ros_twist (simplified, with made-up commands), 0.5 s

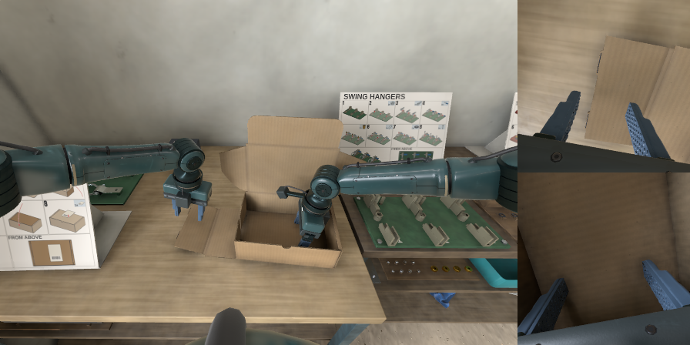R 457 -167 16, 4 17 -98, 97 -23 0, 90. L 534 140 61, 4 18 -98, -23 -96 -19, 55. Base. Camera 112 -10 539, 77 -9 -63, -12 -99 0

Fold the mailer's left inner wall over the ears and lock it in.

right_twist: {linear: {x: 0.000, y: 0.000, z: 0.000}, angular: {x: 0.00, y: 0.00, z: 0.00}}
right_gripper: {position: 0.090}
left_twist: {linear: {x: 0.013, y: 0.057, z: -0.014}, angular: {x: -0.55, y: 0.13, z: 0.01}}
left_gripper: {position: 0.029}
cmd_vel: {linear: {x: 0.000, y: 0.000}, angular: {z: 0.000}}
